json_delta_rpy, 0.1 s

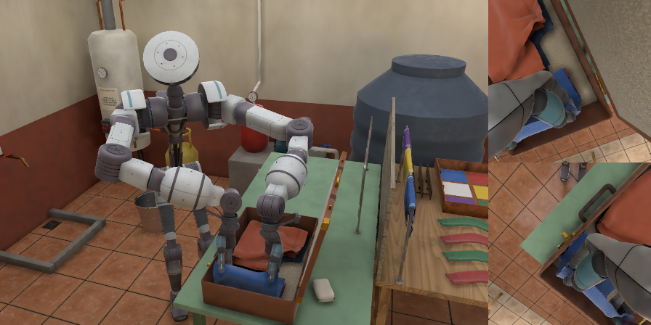R 789 -8 124, 73 -38 -57, -51 26 -82, 0, tips 21 46 154, 30 62 155, 5 59 154. L 902 143 126, 70 -43 -56, 48 -30 83, 0, tips 22 -48 153, 30 -65 156, 6 -63 154. Base. Camera 1904 -293 1114, -85 29 -44, 34 94 -2

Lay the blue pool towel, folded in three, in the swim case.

{"right": {"position": {"x": -1.5, "y": 2.1, "z": -5.6}, "rotation": {"roll": 0.4, "pitch": 1.3, "yaw": 0.0}}, "left": {"position": {"x": -2.2, "y": 1.3, "z": -5.1}, "rotation": {"roll": 0.6, "pitch": 0.9, "yaw": 0.0}}}
